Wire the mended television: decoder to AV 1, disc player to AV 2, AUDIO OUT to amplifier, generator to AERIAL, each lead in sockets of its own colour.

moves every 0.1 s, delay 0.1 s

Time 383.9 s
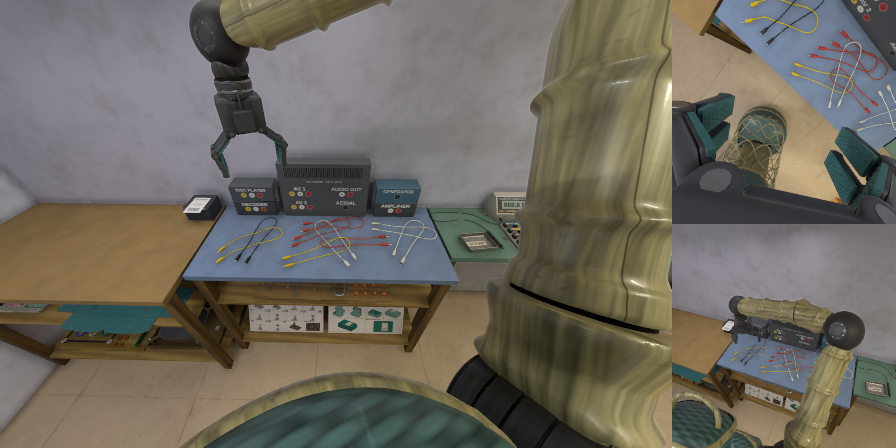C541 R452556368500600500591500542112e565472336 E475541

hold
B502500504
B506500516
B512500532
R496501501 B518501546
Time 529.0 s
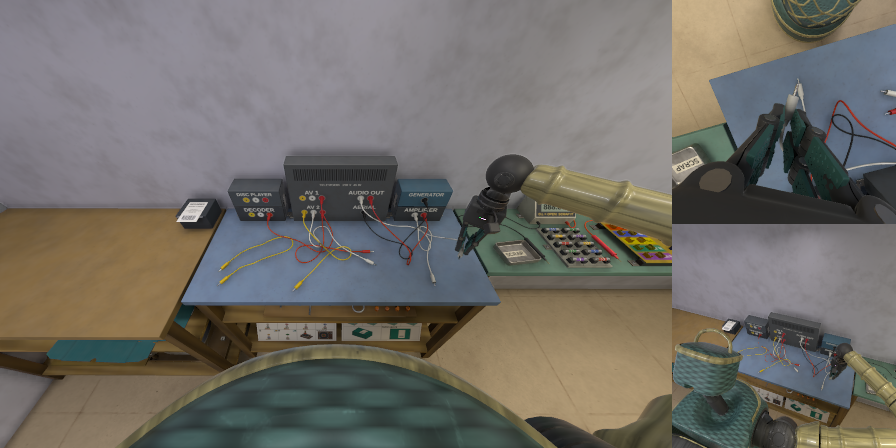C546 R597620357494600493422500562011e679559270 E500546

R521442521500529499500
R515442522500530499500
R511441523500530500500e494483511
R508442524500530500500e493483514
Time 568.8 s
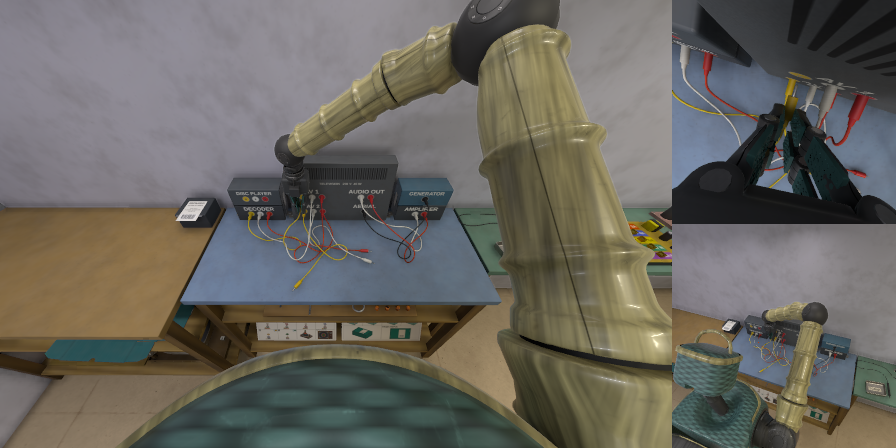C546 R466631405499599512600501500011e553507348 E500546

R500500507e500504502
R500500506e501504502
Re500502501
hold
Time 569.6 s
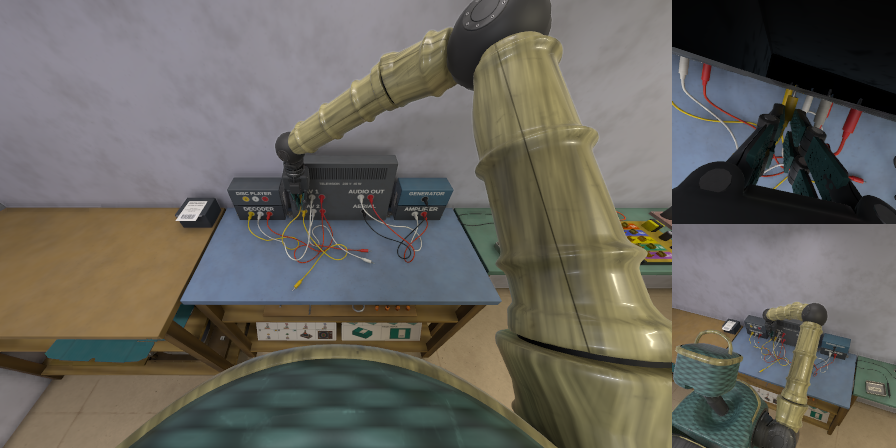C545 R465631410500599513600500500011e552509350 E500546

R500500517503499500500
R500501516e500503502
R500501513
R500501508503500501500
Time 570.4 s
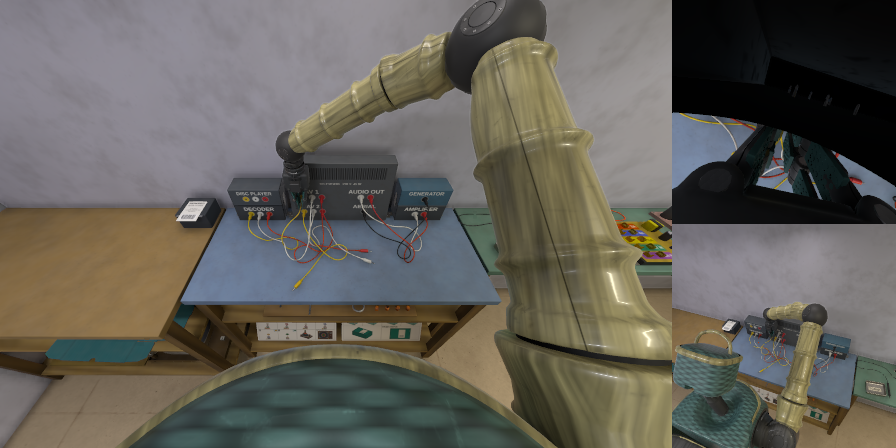C546 R466631411500599512600500500011e553510350 E500546

hold
R500501503501500500515
hold
hold
hold
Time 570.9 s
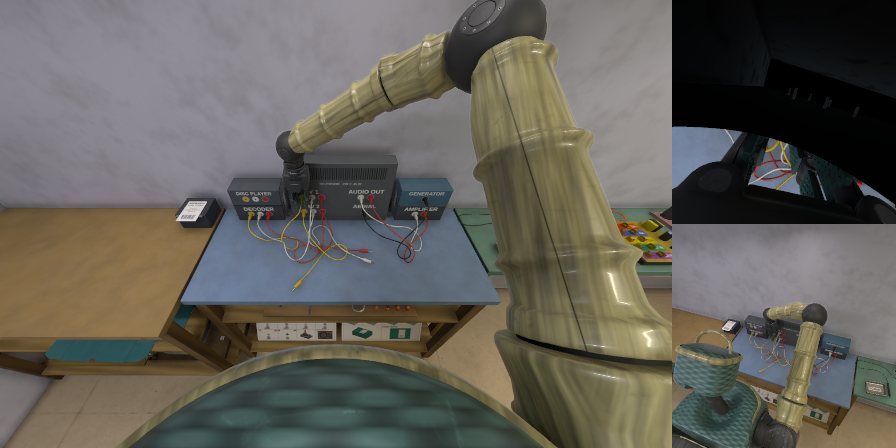C546 R466631411500599513600500500026e552510350 E500546

R500494498
R501485494
R508481487499507500500e509484490
R521486479499519500500e511477486
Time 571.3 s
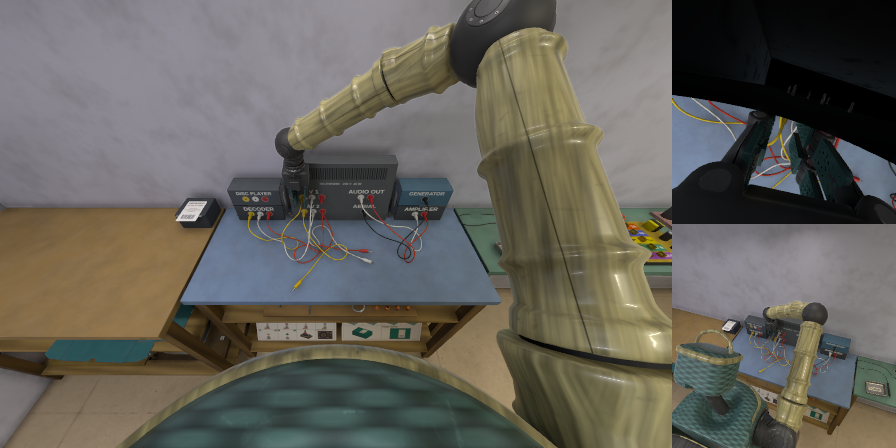C546 R467626409500599513600500496026e554505347 E500546

R532495474499529500500e510472482
R539501470498535500500
R541506469498537501500
R542509470498537501500e506476481
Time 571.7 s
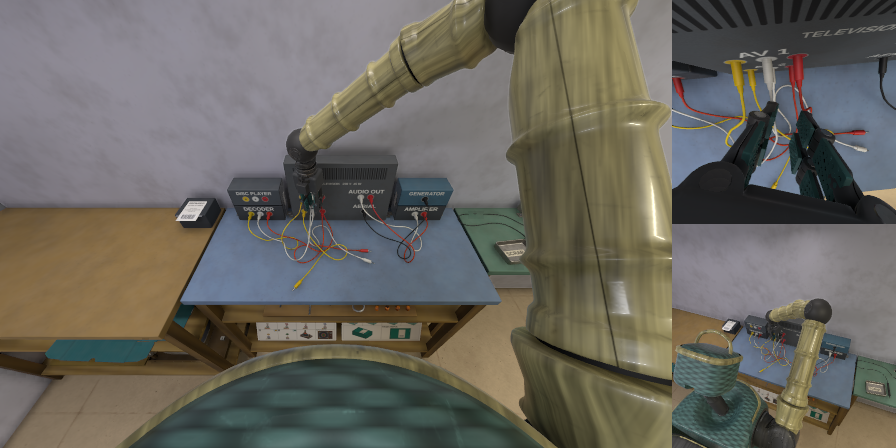C546 R480625398504599511590501456026e557496341 E500546

R542512469498538501500e505479483
R542513469498538501500e503481483
R541513469498538501500e501481483
R541513469498538501500e500483484
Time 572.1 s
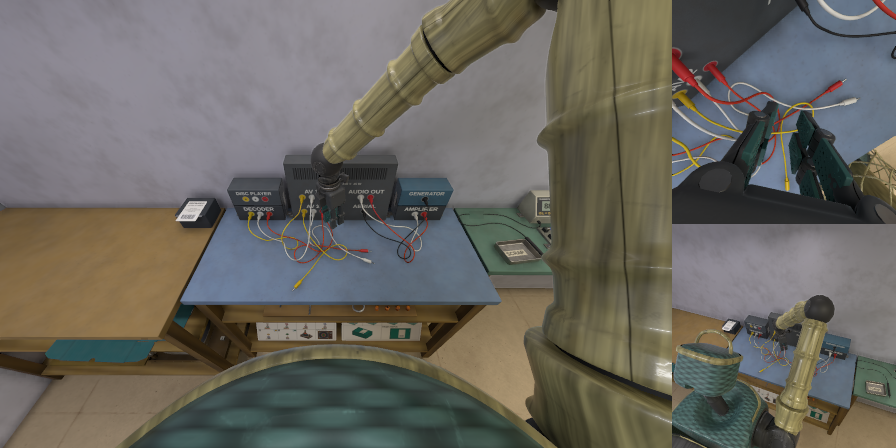C546 R498631385506600505552501415026e559486333 E500546

R541512470499537501500e499483484
R541513470499537501500e498485485
R540512470499537501500e497486486
R538512471500535501500e488486486
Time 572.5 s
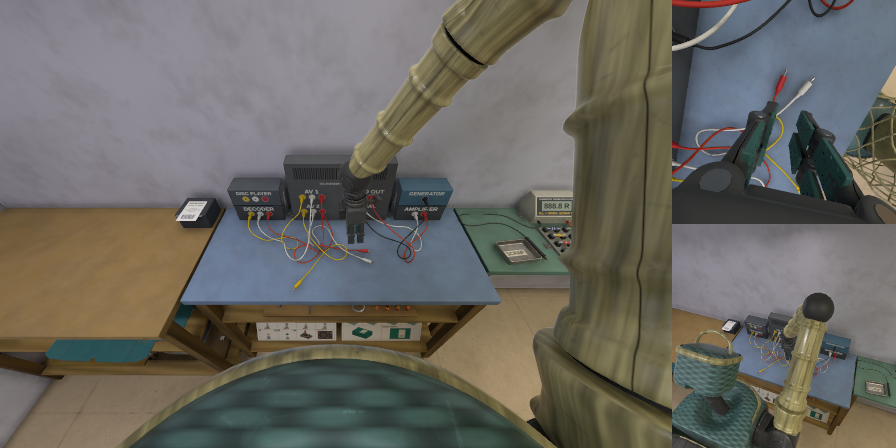C546 R518637371505600500492500400026e559477325 E500546

R532510476500529501500e479488487
R522506484500521500500e479492490
R512503491500512499500e485496494
R505501496e492498498
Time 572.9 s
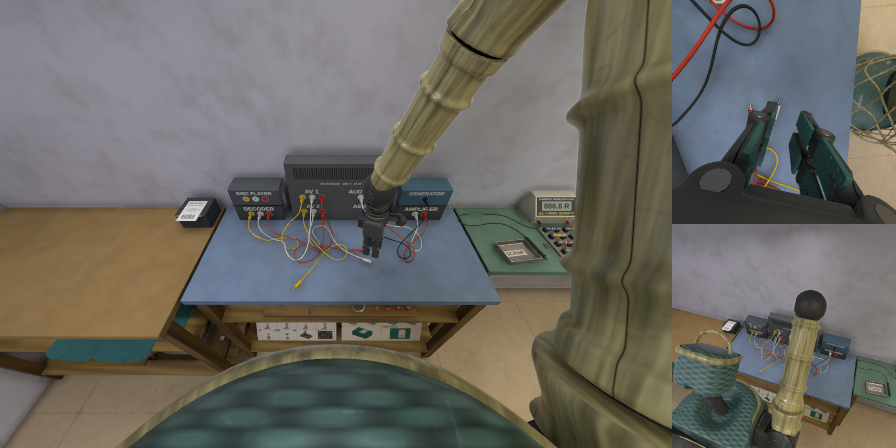C546 R528640363504600499461501408026e553474321 E500546

R501500499500501500500e497500500
Re499500500
hold
hold
R495510504500499500500
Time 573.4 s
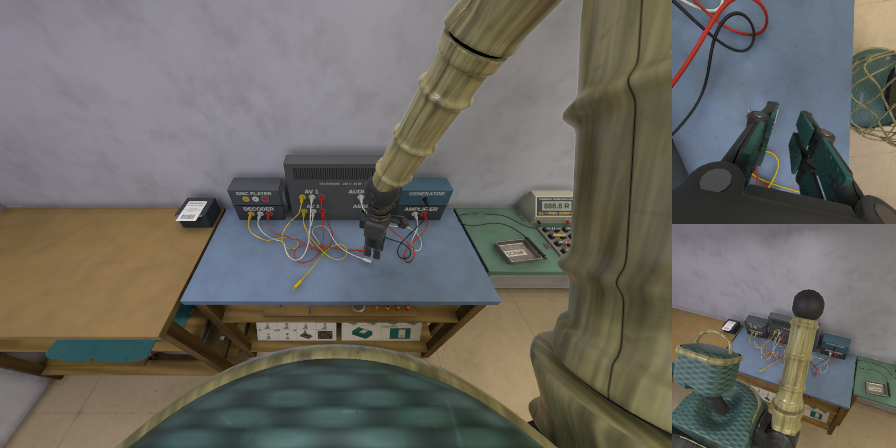C546 R529640363504600499459501409026e551473320 E500546

R490521508
R486528512499499500500
R486530512500498500500e474524522
R489529510e473523519
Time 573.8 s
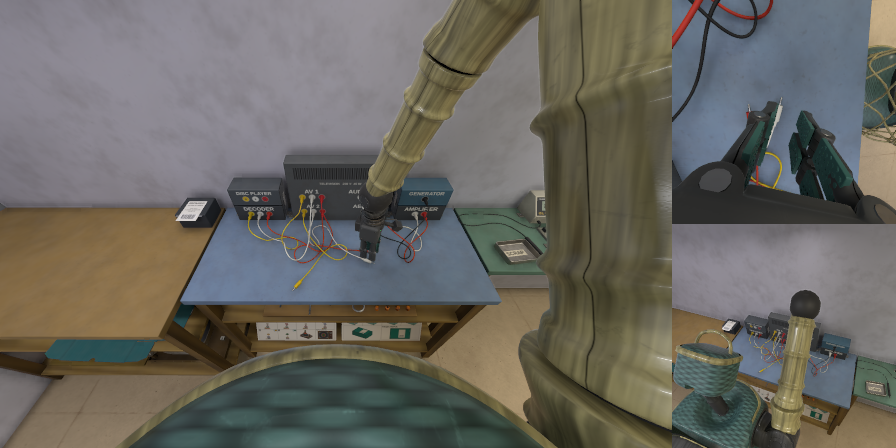C546 R524649366504600498461500408026e543482328 E500546

R491526507e480521517
R495521504500500500500e489517514
R499516501e492513510
R500509500e496507504
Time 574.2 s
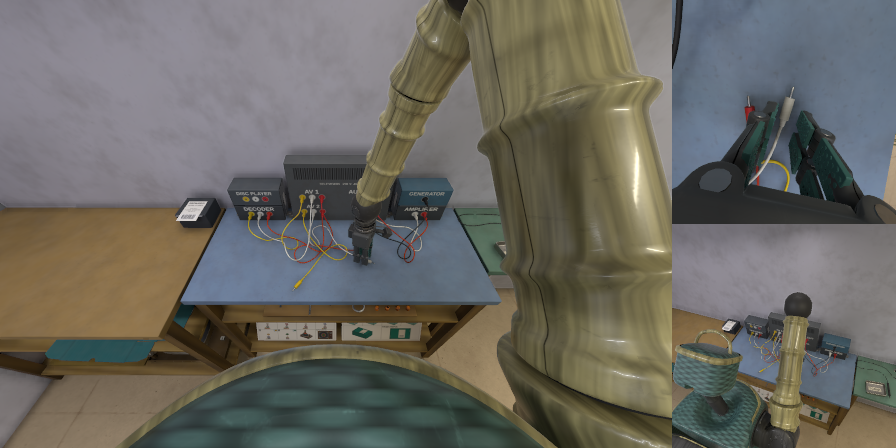C546 R521660369504600498461500408026e537490335 E500546

Re499502501
hold
hold
R500501500500500500490
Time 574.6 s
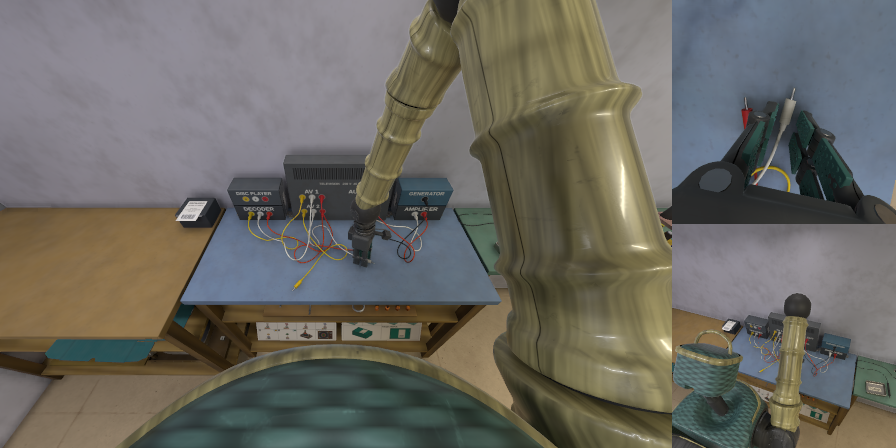C546 R521661369504600499461500408026e537490335 E500546

R500501500500500500490
R500501500500500500490
R500500500500500499484
hold
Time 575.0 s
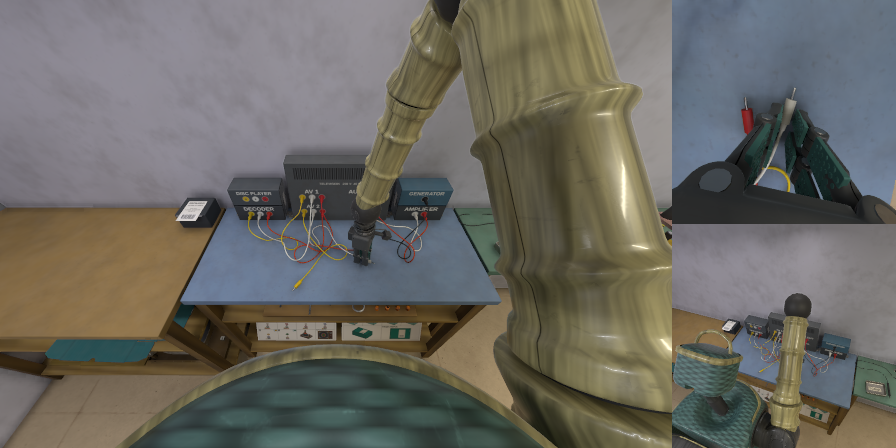C546 R521661369503600499461500408013e536490335 E500546

R500500500500500500500
R500498500
R500488500
R499477497500497500500
